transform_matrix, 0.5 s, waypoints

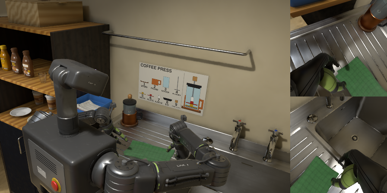R 553 -82 70, 7 63 -77, 47 -70 -53, 32, tips 15 14 125, 15 80 125, 7 43 75, -10 40 66, -21 39 59. L 457 186 70, 49 -58 -65, -4 -76 64, 33, tips 15 -14 124, 15 -80 125, 7 -44 74, -10 -40 66, -21 -39 60. Base. Camera -360 -609 832, 72 57 -40, 64 -77 4
right matrix: 0.880 0.468 0.075 0.553 0.321 -0.704 0.634 -0.082 0.349 -0.534 -0.770 0.070; gripper: 0.032; thumb: 0.015 0.014 0.125; index: 0.015 0.080 0.125; middle: 0.007 0.043 0.075; ring: -0.010 0.040 0.066; little: -0.021 0.039 0.059
left matrix: 0.872 -0.039 0.489 0.457 0.290 -0.764 -0.577 0.186 0.396 0.645 -0.654 0.070; gripper: 0.033; thumb: 0.015 -0.014 0.124; index: 0.015 -0.080 0.125; middle: 0.007 -0.044 0.074; ring: -0.010 -0.040 0.066; little: -0.021 -0.039 0.060
base: 0.000 0.000 0.000

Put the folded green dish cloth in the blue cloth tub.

right matrix: 0.860 0.469 0.201 0.536 0.292 -0.775 0.560 -0.071 0.418 -0.423 -0.804 0.075; gripper: 0.042; thumb: 0.015 0.007 0.125; index: 0.015 0.086 0.125; middle: 0.007 0.043 0.074
left matrix: 0.856 -0.430 0.287 0.482 -0.255 -0.834 -0.489 0.173 0.450 0.345 -0.824 0.086; gripper: 0.043; thumb: 0.015 -0.007 0.124; index: 0.015 -0.086 0.125; middle: 0.007 -0.043 0.074; ring: -0.010 -0.040 0.067; little: -0.021 -0.039 0.059
